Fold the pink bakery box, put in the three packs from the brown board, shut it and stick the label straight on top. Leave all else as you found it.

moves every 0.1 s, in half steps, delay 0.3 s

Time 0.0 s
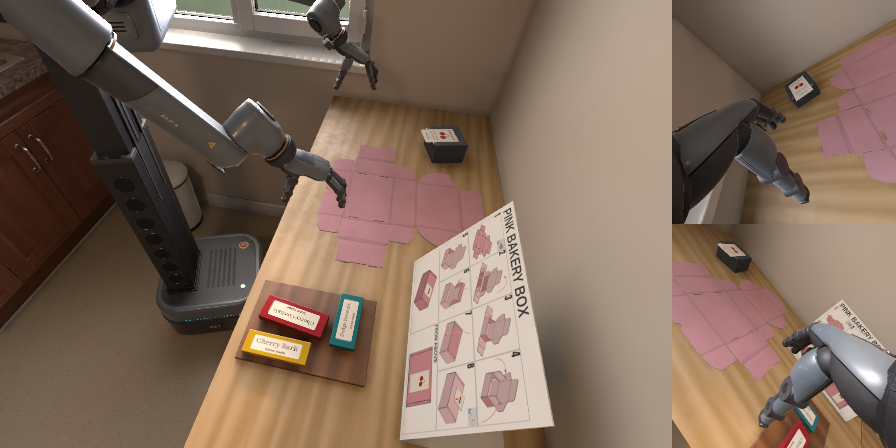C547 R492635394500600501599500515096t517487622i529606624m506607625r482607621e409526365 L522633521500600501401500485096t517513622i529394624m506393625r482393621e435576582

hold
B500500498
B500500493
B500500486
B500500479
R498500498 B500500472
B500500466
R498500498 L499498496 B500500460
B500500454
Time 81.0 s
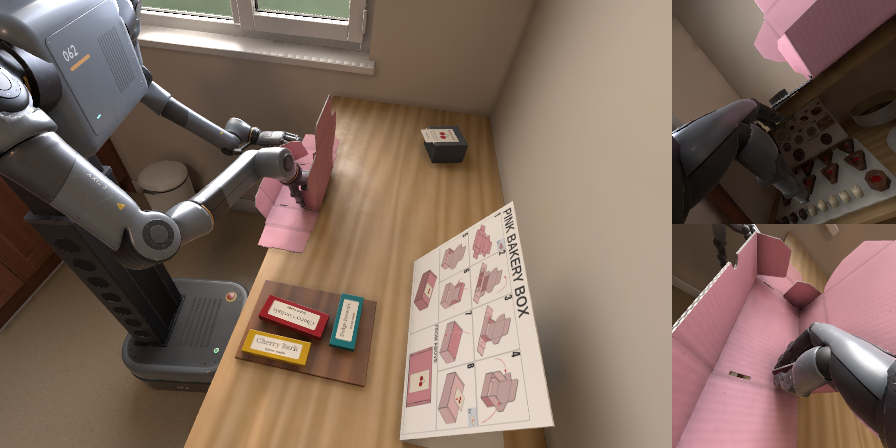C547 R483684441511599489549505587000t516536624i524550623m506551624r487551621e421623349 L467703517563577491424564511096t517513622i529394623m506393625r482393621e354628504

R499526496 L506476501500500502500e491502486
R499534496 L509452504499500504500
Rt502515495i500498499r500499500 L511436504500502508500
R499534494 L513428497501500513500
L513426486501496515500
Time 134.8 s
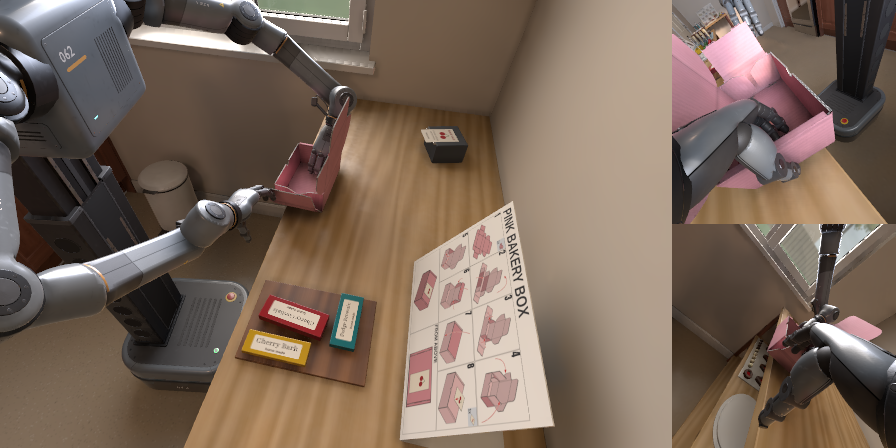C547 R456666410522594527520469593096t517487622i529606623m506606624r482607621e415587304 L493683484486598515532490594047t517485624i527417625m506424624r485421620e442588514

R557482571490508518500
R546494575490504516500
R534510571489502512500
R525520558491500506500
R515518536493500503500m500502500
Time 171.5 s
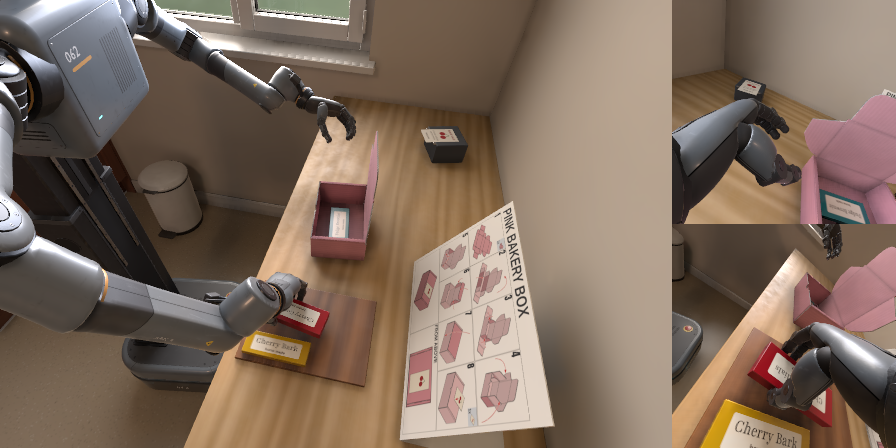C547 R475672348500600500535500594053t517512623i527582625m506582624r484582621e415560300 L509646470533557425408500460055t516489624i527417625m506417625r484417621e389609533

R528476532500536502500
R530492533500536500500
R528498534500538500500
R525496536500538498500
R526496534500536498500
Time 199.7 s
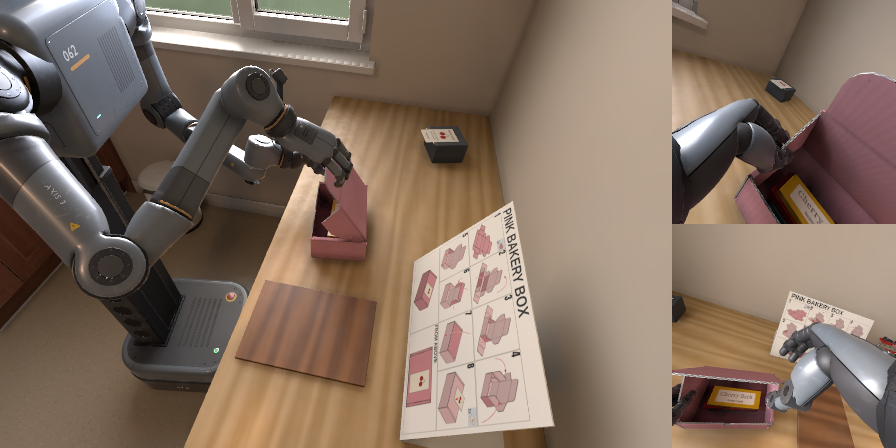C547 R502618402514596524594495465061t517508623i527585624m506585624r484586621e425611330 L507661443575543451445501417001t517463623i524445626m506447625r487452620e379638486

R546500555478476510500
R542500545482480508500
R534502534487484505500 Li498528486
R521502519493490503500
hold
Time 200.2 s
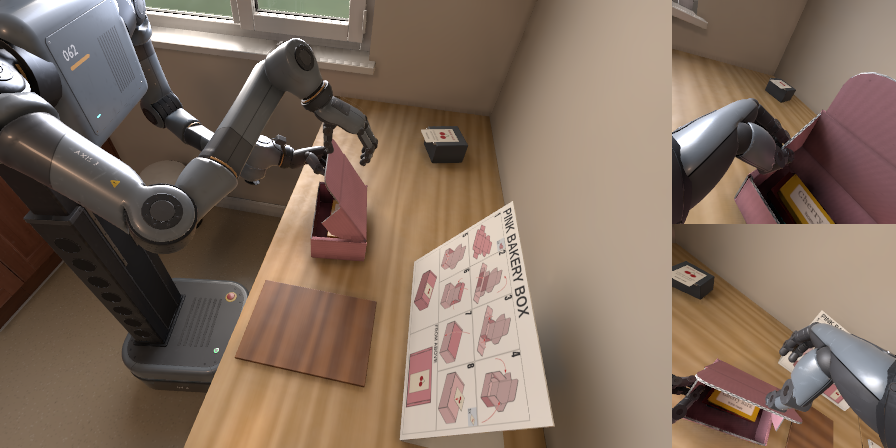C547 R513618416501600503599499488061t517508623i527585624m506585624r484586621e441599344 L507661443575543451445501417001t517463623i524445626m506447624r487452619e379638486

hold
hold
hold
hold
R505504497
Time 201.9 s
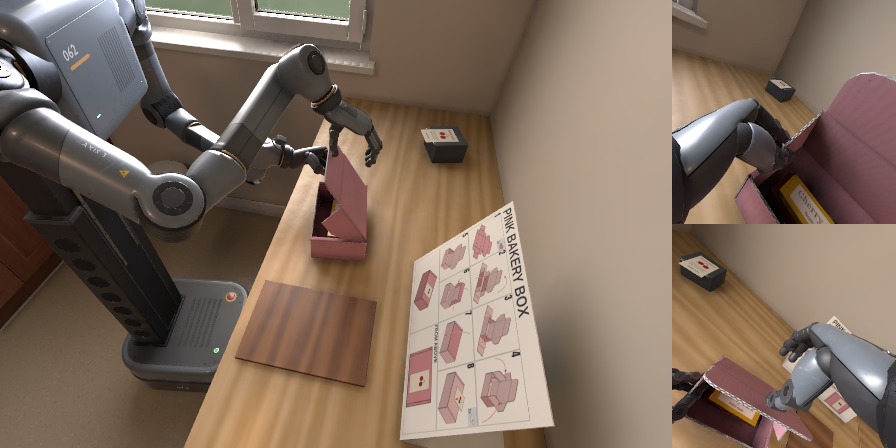C547 R513626418498600500600502492060t517508623i527585624m506585624r484586621e439602346 L507661443575543451445501417001t517463623i524445626m506447625r487452619e380638486

R498568500500500518500t500498500
R504558499499500514500
R504536499
R504518499500500502500t500499501
hold
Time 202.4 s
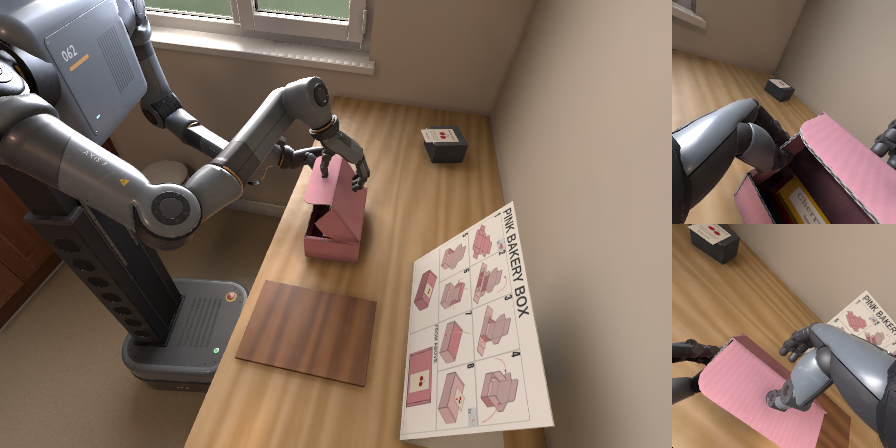C547 R508643418482598501598518492060t517509623i527585624m506585624r484586621e438605348 L507661442575543450444501417000t515463623i524447626m506448624r487452620e380638486

R505508497500500500500
R505510497501500496500t501500500i500496500m500496500r500496500
R505512497499500487500i499490500m500491500r501491500
R505516497496500479500i499488500m500488500r501488500
R504516499497500475500t500503500i500501500m500501500r500496500
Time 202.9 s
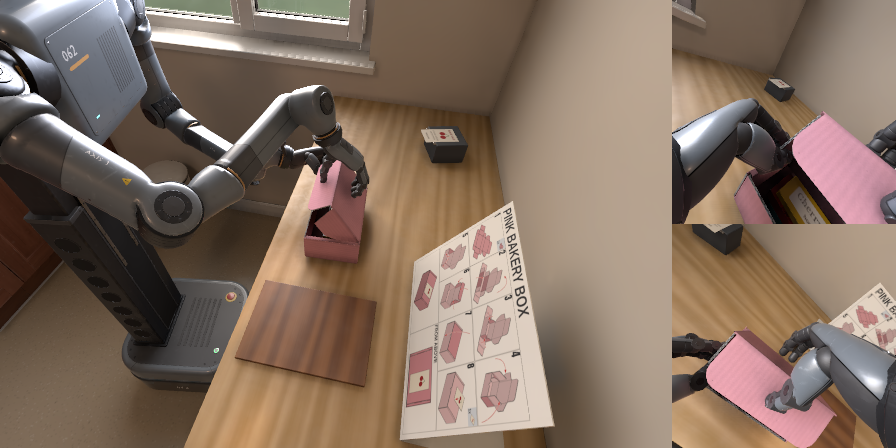C547 R508645418480598502598520493063t516506624i527585624m506585624r484585621e438606348 L507661442575543450444501417000t515463623i524447626m506448624r487452620e380638486

R506516499498500473500t500508500i500502500m500504500
R509516498498500473500m500505500
R509514498499500475500
R509514498499500477500
R509512498498500479500
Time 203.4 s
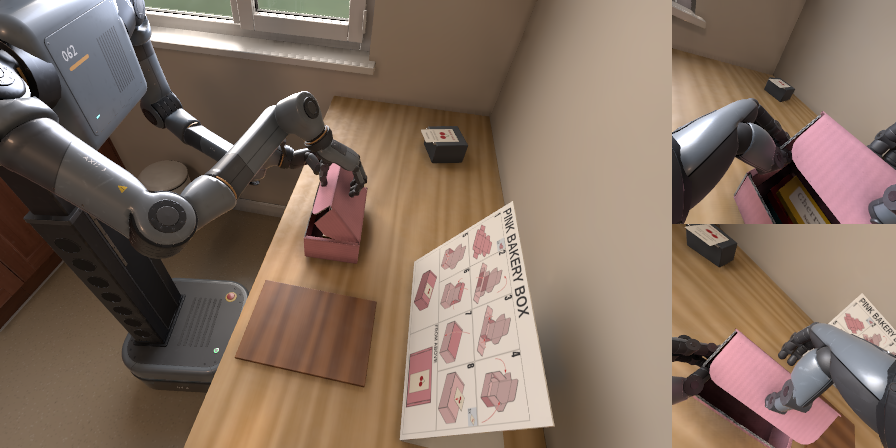C547 R509647418500600500600500493055t516508623i526579625m506580624r485577621e434609344 L507661442575543450444501417000t515463623i524447626m506448624r487452620e380638486

R509512498499500484500
R509510498498500489500
R509508498499500494500
hold
hold
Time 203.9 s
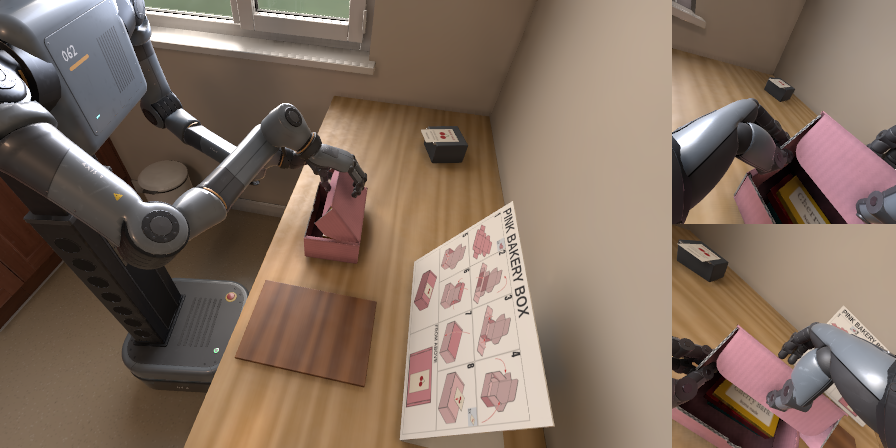C547 R510649418518598499598482493053t516510623i526579625m506581624r485577621e431611342 L507661442575543450444501417000t515463623i524447626m506448624r487452620e380638486

hold
hold
R509504498
hold
Rt501508500i500496500m500496500r500496500
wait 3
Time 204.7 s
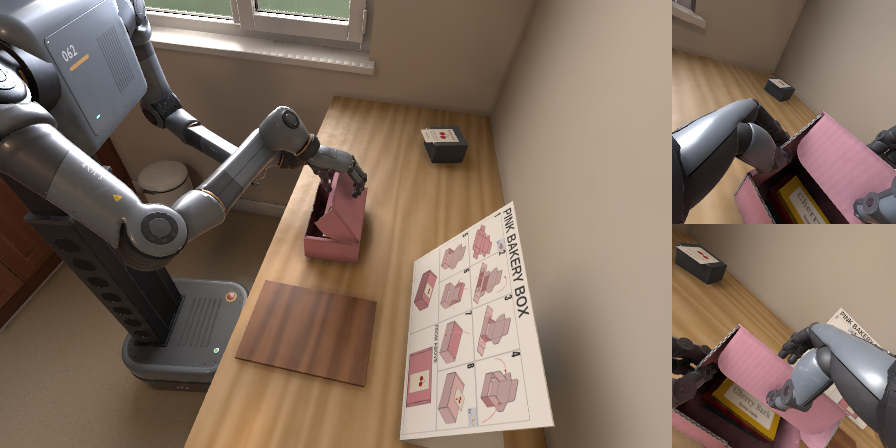C547 R510649418520598499598480493052t516510623i526578625m506580624r485576621e431612342 L507661442575543450444501417000t515463623i524447626m506448624r487452620e380638486

hold
hold
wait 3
Rt501507500i500497500m500497500r500498500
Rr500497500
hold
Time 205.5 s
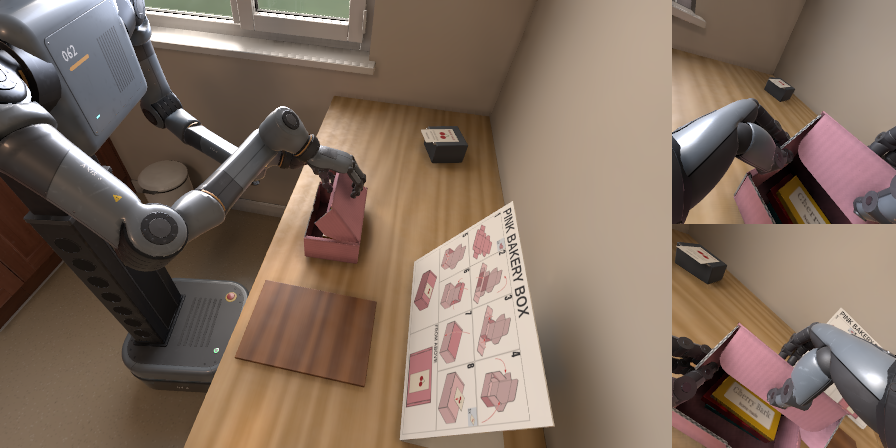C547 R510649418520598499598480493047t517513623i526575625m506577624r485574621e431612342 L507661442575543450444501417000t515463623i524447626m506448624r487452620e380638486

hold
hold
Rt501508499i500498499m500498499r500497500
hold
Ri500498500m500498500
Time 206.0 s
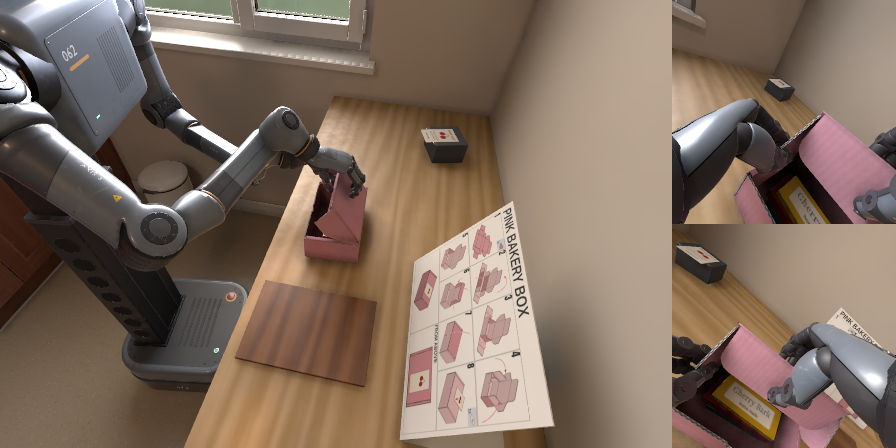C547 R510649418520598499598480493042t517514624i526572625m506574624r485571621e431612342 L507661442575543450444501417000t515463623i524447626m506448624r487452620e380638486

Rt501507499i500499500
Rt501509499i500498500m500498500r500499500
Rt501510499i500497500m500498500r500498500
R508500500t501511499i500497500m500497500
Rt501512499i500496500m500497500r500498500
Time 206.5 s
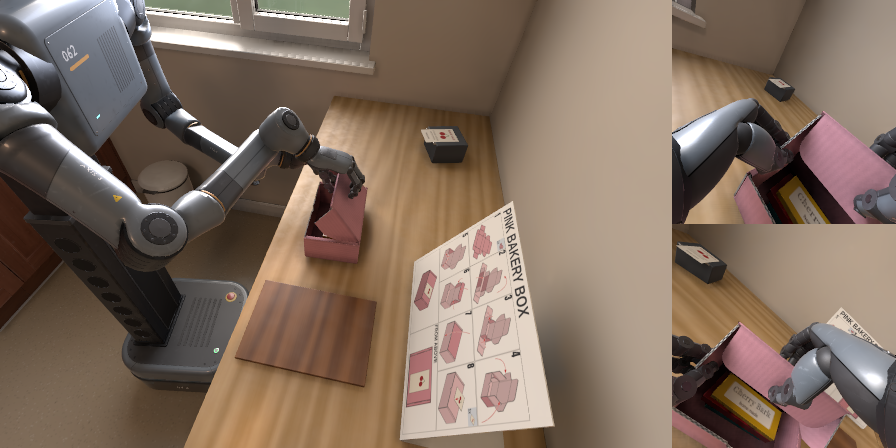C547 R510649418520598499598480493037t517517623i526569624m506572624r486568621e431612342 L507661442575543450444501417000t515463623i524446626m506448624r487452620e380638486

Rt500503501i500505501m500502501r499506500
hold
Rt501502500
Rm500501500
Rt501505499
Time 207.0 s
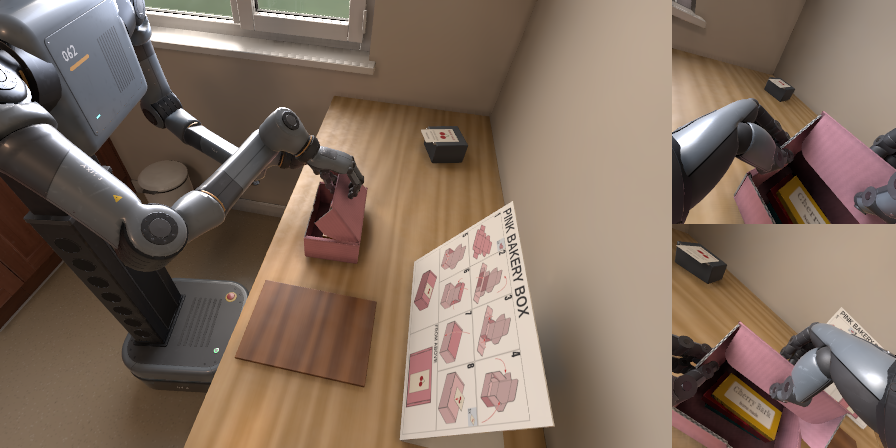C547 R510649418520598499598480493035t516519624i526570625m506571625r485571621e431612342 L507661442575543450444501417000t515463623i524447626m506448624r487452620e380638486

R506502499t501505499
R504502499
R502504498t501505499
R502504500t501505499
R502504500t501505499e504496499
hold
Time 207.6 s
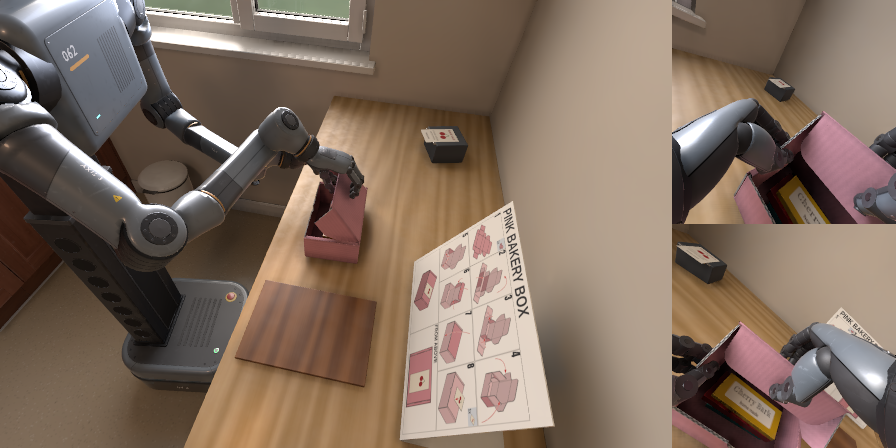C547 R510649418520598499598480493035t516520624i526572625m506572625r485572621e430612341 L507661442575543450444501417000t515463623i524447626m506448624r487452620e380638486

hold
R506502499
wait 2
Lt504479492i499514495m500505497
Rt502503501 L502522500t501493498i500505498m500502499
L502516502t500501500i500499500m500499500r500499500
L502508502t500501500i500498501m500498500r500498500
L502500502t500501500m500498500r500497500
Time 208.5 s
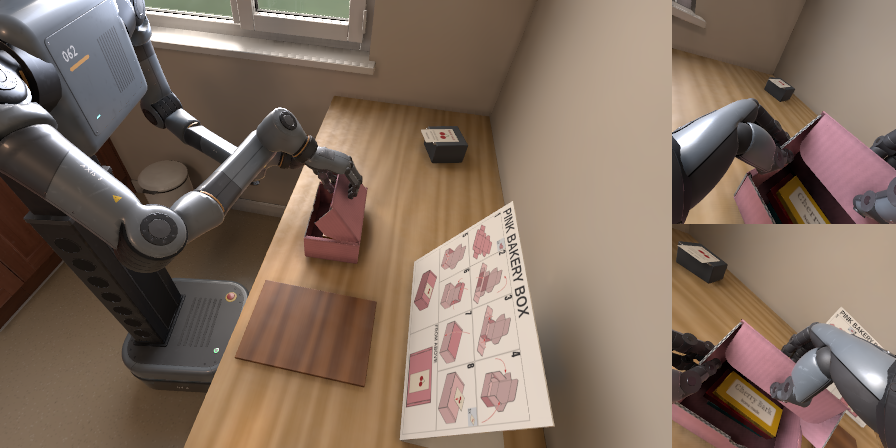C547 R509650418520598499598480493033t517522623i526572625m506572625r485572621e430611341 L507661442575543450444501417000t515464623i524446626m506448624r487452620e380638486

L502494502t500501500i501494501m500497500r500496501
Rt500502499 L502494502t500505500i501492500m500493500r499492501
L500498502t501512500i501488499m500488501r499484501
Lt501515500i501486499m500485501r498481501
Lt501509500i501491498m500489500
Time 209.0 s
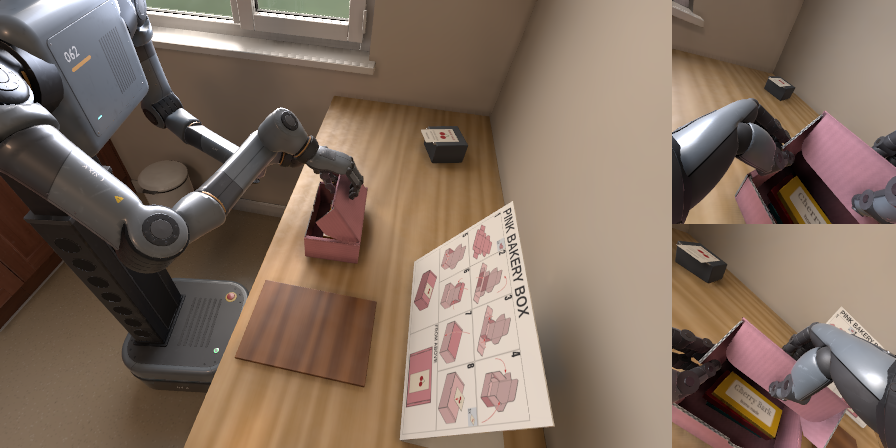C547 R510650418520598499598480493033t518523624i526572625m506572625r485572621e431611341 L507660443574545449443500418007t515467623i524442627m506445624r487449620e379638487

Rt499501500 Lt501502500r499493500
hold
Ri500499499 Lt500498500m500499500r500499500
L502502500t500499500
Ri500498499
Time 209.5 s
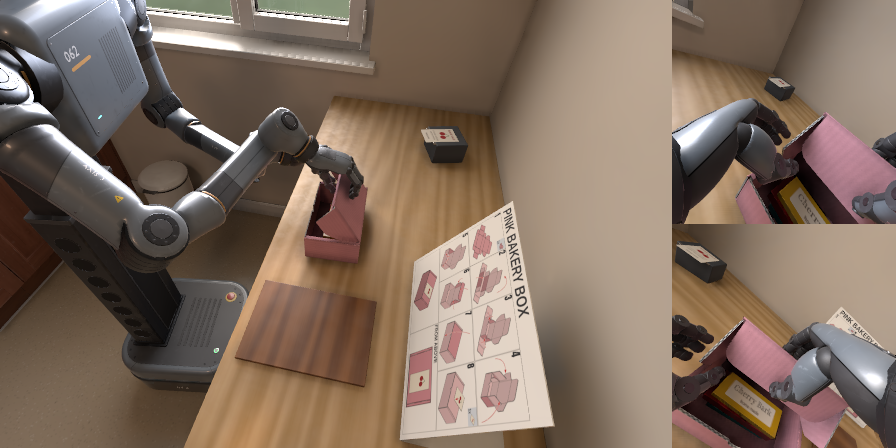C547 R510650418520598499598480493034t517522624i526573625m506572625r485572621e431611341 L507660443574545449443500418035t517480623i526428624m506429624r485429621e379638487

hold
Rt499501500
hold
Rt499497499i500502500m500504499r500504500 L485500503
Rt500496499i500503500 L462498506
Rm500503500 L446494521e450490526
Rt500498500 L444492543
R496502499500504498500 L455486566502504502500
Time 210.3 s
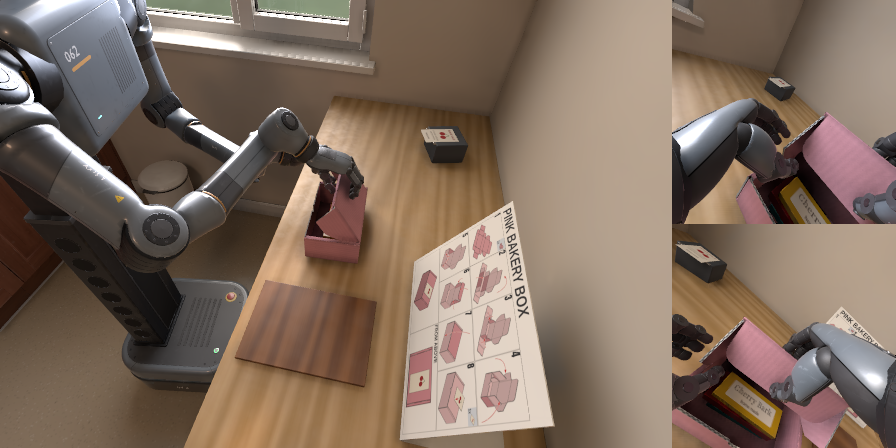C547 R510650418520598499598480493038t516520623i526574624m506574624r485574621e431611341 L505661444573545449443500418034t517479623i526428624m506428624r485428621e375638488

R491504496499512494500 L476478583503512505500e467468579
R482512496499514487500t500503500m500499500r500495500 L492470586507520508500e492454607
R476522499496510479500t501507500i500496500m500497500 L500464580510526510500e513438625
R471528500496506473500r500499500 L503464566510528510500e524428621
R469532500494504470500t501507500i500496500r500498499 L502470549508522510500e525428597
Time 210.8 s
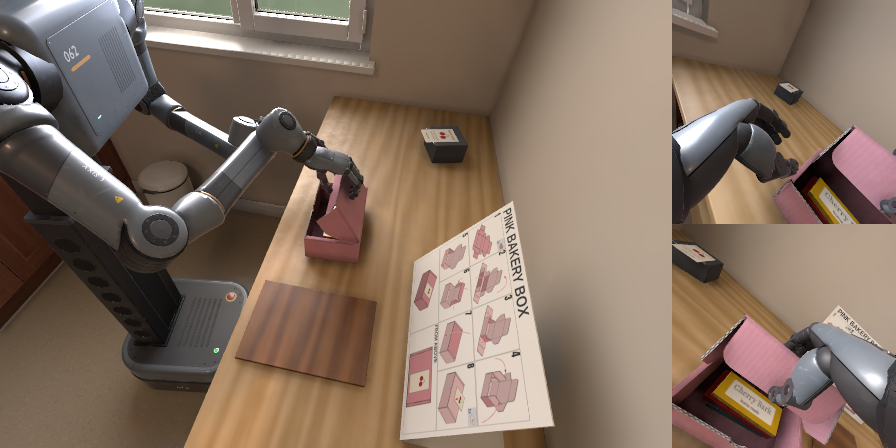C547 R508650417523597497597477488044t516516623i526577624m506577625r485576621e429613342 L494656460569548446438500421034t517479623i526428624m506428624r485428621e365630506

R471536500494502470500i500496500m500497499 L501478533507514508500
R473540501496500471500t501504500i500497500m500498499r500498499
R480538500496500473500t500502500i500498500r500499500
R486532499496500479500t500501500i500499500m500499500 L500500498500500500500
R492522498499500485500 L502500500
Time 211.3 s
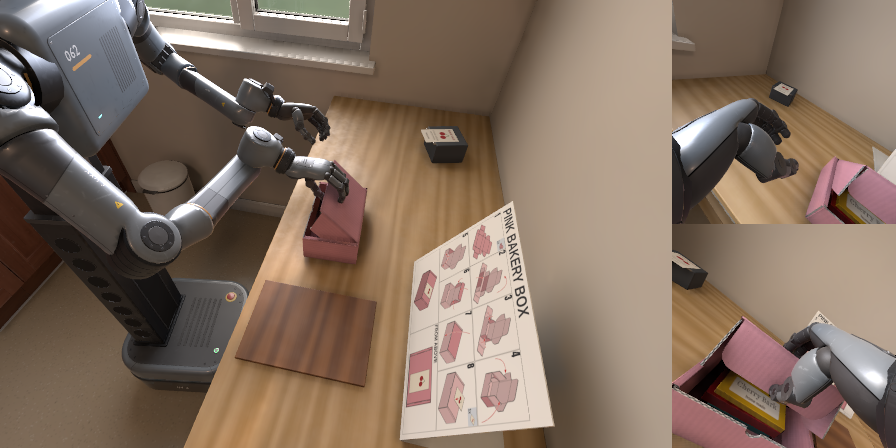C547 R502657418547588492587452486040t517519624i526576625m506576625r485575621e423618342 L494649474554557438424500435034t517479623i526428624m506428624r485428621e370615528

R496512497t500501500i500499500m500499500
Rt500501500
Rt500501500i500499500r500499500
Rt500501500
R496504497500502510500t500501500m500499500r500499500
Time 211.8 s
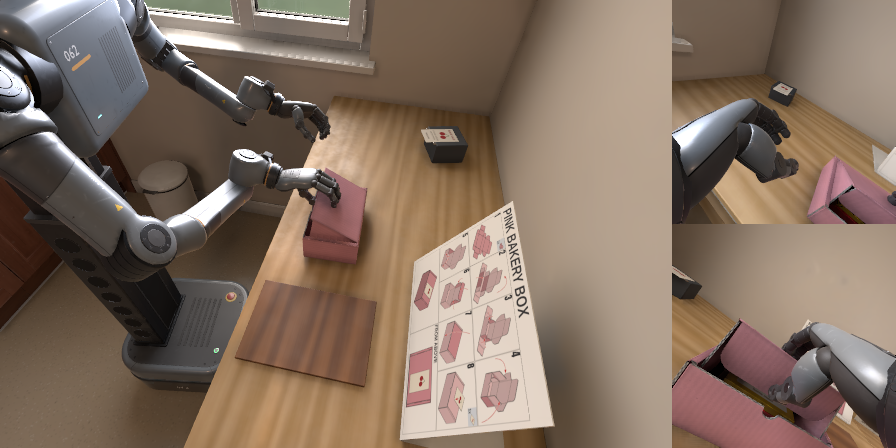C547 R500661419560579491578439487043t517518624i526577625m506577625r485575621e422620343 L494649474553557438424500435034t517479623i526428624m506428624r485428621e370615528

R490500500503504525500t500501500i500499500m500499500r500499500
R488496499505504534500t500499500i500501500m500501500r500501500e503498496
R490496500507502536500i500501500m500501500r500502500e505494495
R492494500507500536500t500499500i500501500m500501500r500502500e504494499
R492496500507500536500t500499500i500501500m500501500r500502500e504496501
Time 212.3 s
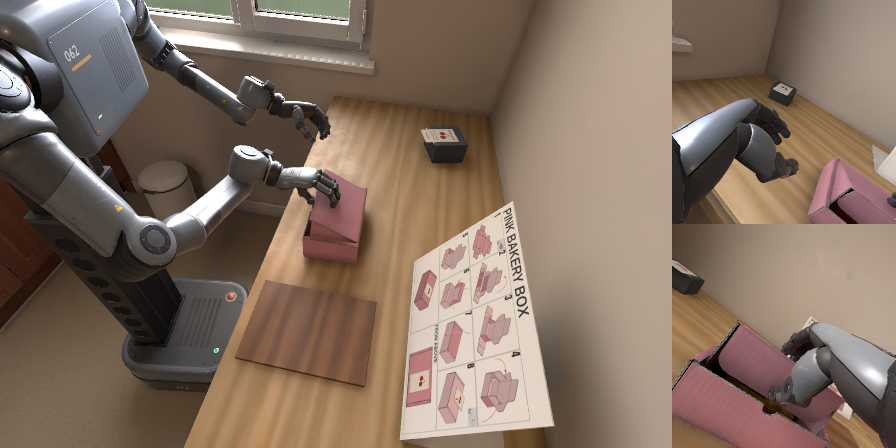C547 R498661419550586491585449485046t517516624i526578625m506578625r485576621e422620342 L494649474553557438424500435034t517479623i526428624m506428624r485428621e370615528

R489500502507500536500t500493499i501505499m500505499r499508500e505498503
R489504504507500534500t500494500i501506500
R489508504506500530500t500496500m500502499
R487516503504500527500i500502500
R487522503502500521500m500497500
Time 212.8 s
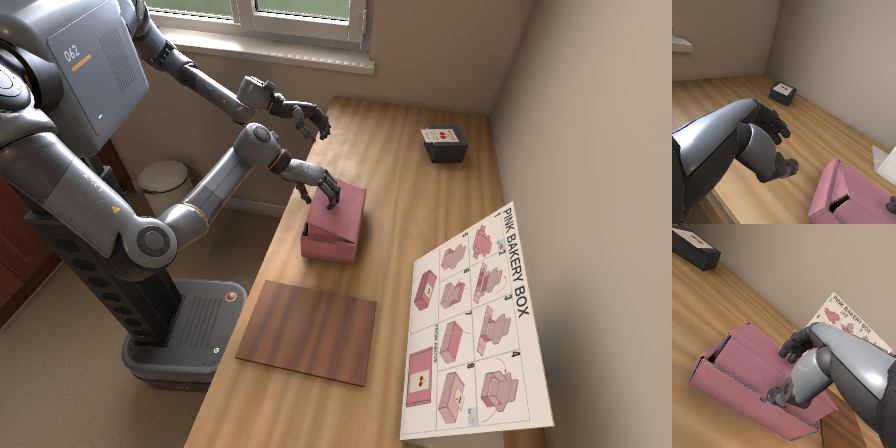C547 R495661419519598497597481483059t517510624i527585625m506587625r484583622e423619342 L494649473553557438424500435034t517479623i526428624m506428624r485428621e370615528

R489522502501500513500i500499500m500496500
R494518501i500498500m500495500
R496516499i500497500m500495500
R498512500m500496500
Ri500497500
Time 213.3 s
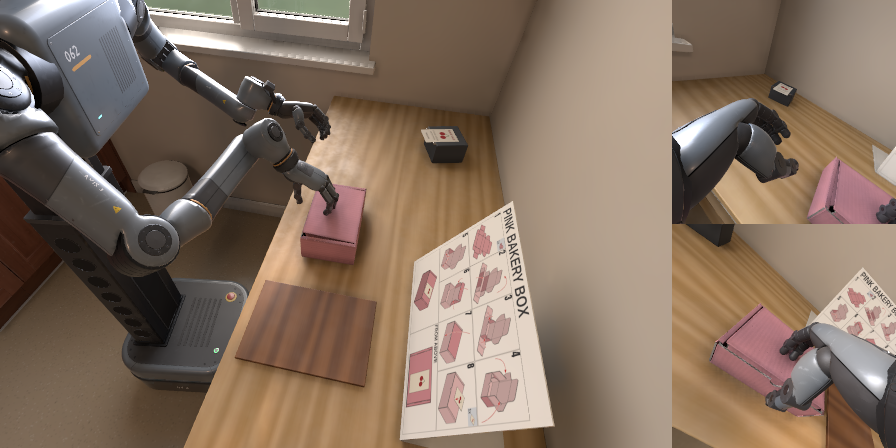C547 R491665420500600500598500483063t517508624i527588625m506589624r484586621e422620344 L494649474553557438424500435034t517479623i526428624m506428624r485428621e370615528

Ri500497500
Rm500500501
Ri500496501
R498486500t500504499i499493500m500495500r500495500 L508496512504500499500t500501500i500499500m500499500r500499500
R500458498500498502500t500509500i499489500m500489500r501489500 L521486535515500497500
R504436491500490500500t500511500i499489500m500488500r501488499e515480479 L537476559526500495500r500499500
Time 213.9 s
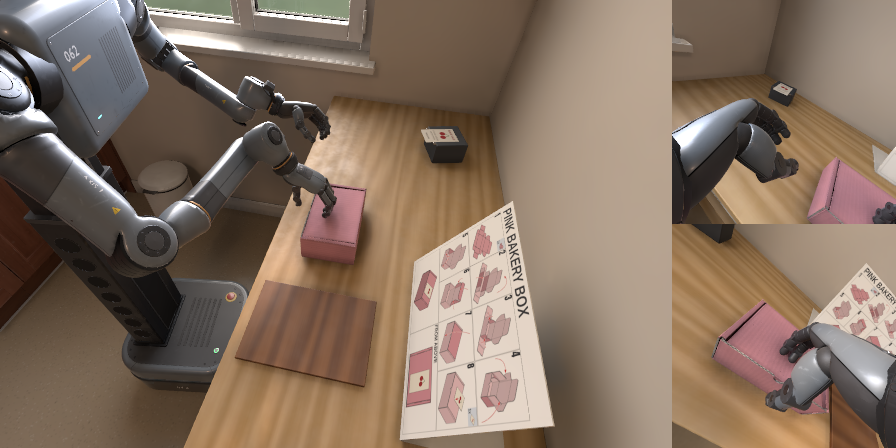C547 R491666420501600500598499482060t517508624i527586625m506584624r484586621e422621344 L494649474553557438424500435034t517479623i526428624m506428624r485428621e370615528

R502432480500476500500t500511500i500495500m500495500r501493499e511472457 L546468573532500494500
R502440470500468500500t500504500i500495500m500496500r500495500e503470446 L551466580536498493500
R501450467500464500500t500503500i500496500r500497500e498468442 L552464582539498492500
R501456465500464500500t500499500i500499500m500499500 L550466582536500493500
R501458467500462500500t501506499i500497499m500498499r500499500 L550466582536500493500e534462521
